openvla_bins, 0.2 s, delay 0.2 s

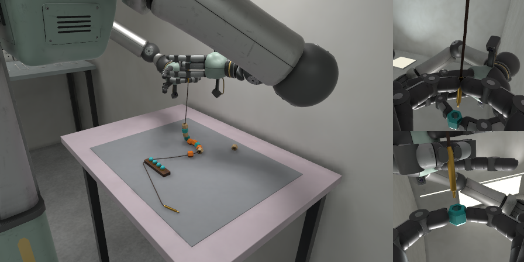R -34 -219 894, -87 -22 44, -50 35 -79, 15, tips 0 -19 129, 23 81 144, 0 14 131, -23 80 144. L -29 -160 917, 38 40 -83, 92 -15 35, 0, tips 0 12 129, 23 -78 145, 0 -6 131, -23 -78 145. Base. Camera 487, 2 -90 -43

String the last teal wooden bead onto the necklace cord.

128 128 128 128 128 128 1 128 127 128 128 131 126 128 129 129 128 131 126 128 128 128 128 128 128 0 128 128 128 128 128 128 128 128 128 128 128 128 128 128 128
